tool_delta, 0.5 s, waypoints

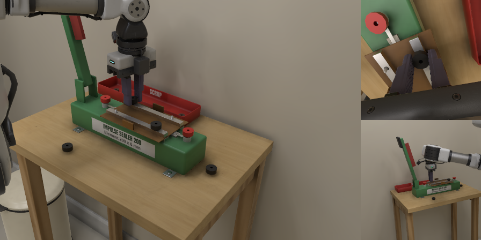R -98 391 791, 0 100 0, 70 0 71, 22. Base. Camera 487, 2 49 87, 100 -5 0

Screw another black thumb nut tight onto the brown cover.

R500500500501500618478 B500500500
